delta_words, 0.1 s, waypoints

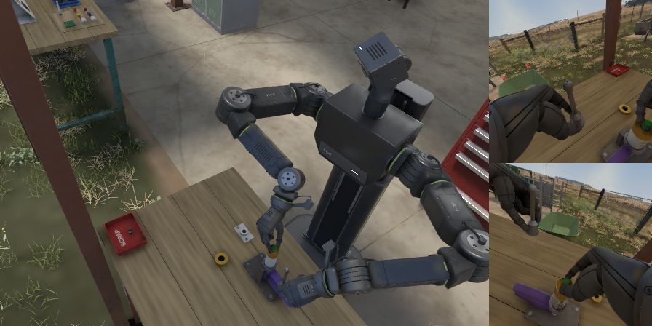R 171 943 552, 24 90 -37, -85 1 -53, 4, tips 13 26 105, 13 49 106, 6 37 55, -8 35 49, -18 34 44. L 186 901 418, -19 88 43, 91 0 42, 7, tips 13 -26 104, 13 -53 105, 6 -38 53, -8 -36 47, -18 -35 43. Base. Camera 1930, 7 73 68, 100 -9 0

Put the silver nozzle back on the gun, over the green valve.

R up 15 tipaway 0 open 9t500492500i499509500m500500502r500500502l500500500 L right 0 close 7t501488496i502512496m500501502r500500500l501501501 B500500500
